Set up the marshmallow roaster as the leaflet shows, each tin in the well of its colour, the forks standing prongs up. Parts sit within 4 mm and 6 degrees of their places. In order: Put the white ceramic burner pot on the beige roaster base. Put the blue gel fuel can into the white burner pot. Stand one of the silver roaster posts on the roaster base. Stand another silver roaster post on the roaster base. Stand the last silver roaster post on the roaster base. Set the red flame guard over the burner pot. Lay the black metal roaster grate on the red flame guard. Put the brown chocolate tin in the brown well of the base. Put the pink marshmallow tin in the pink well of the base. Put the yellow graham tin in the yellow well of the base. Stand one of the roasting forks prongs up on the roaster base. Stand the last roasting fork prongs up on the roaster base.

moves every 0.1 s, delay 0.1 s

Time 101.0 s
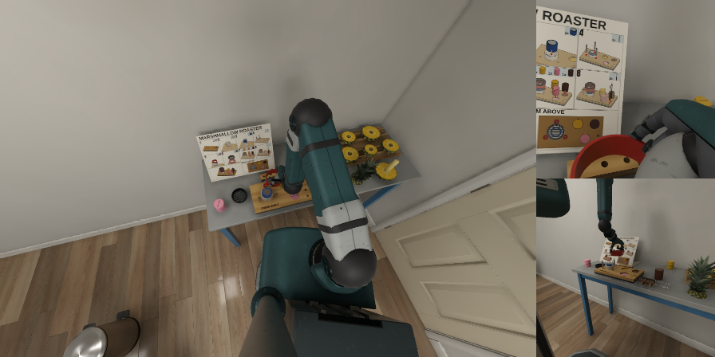C561 R509715363454588512525500597061t515495624i516597625m506545563e526582332

R483513480500495501500
R491516490
R496512496500499500500
hold
hold
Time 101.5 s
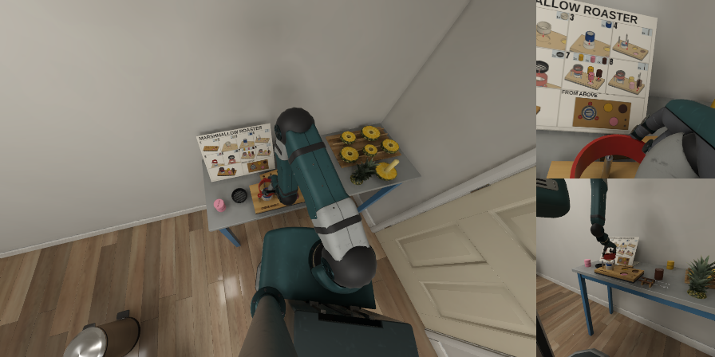C561 R503721356453588509518500598061t515495624i516597625m506545563e521589332

hold
hold
R499502500500500501500t502521502i500480502
R498503499501500501500
R499504499
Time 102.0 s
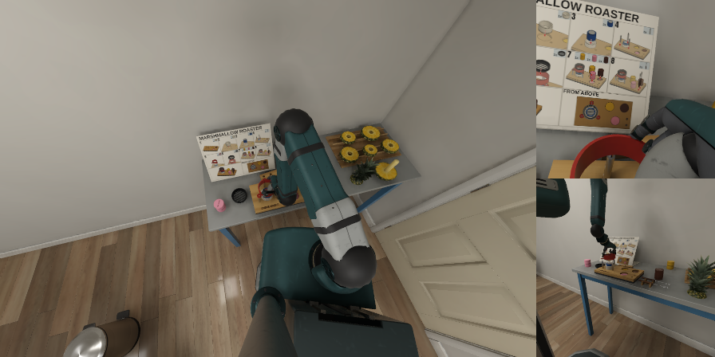C561 R502721356452587510518499598061t516495624i515597625m506545563e521590333

R500505500
R501507500
R501508500
R500509500
R500509500
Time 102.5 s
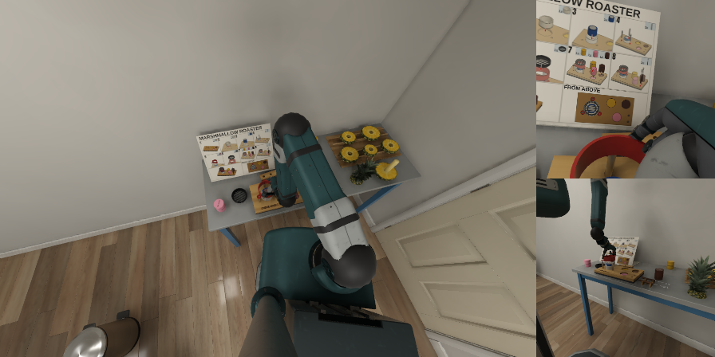C561 R502725356452587510518499598061t516495624i515597625m506545563e520594334

R500505500
hold
Rt500521502
R501500500
hold
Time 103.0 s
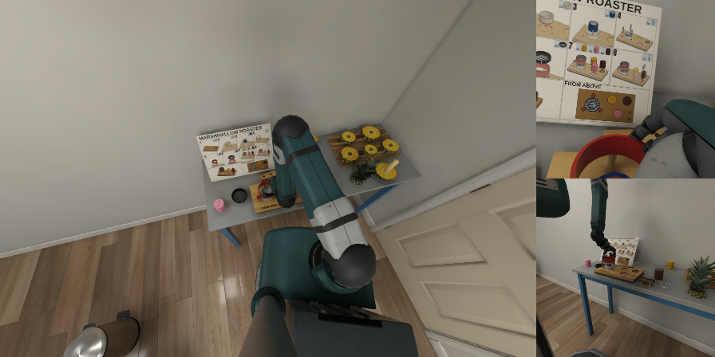C561 R502727356452587510518499598061t516495624i515597625m506545563e520596334

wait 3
Rt499521502
hold
hold
R501501500t500511502i501490502
Rt501500500i500499500
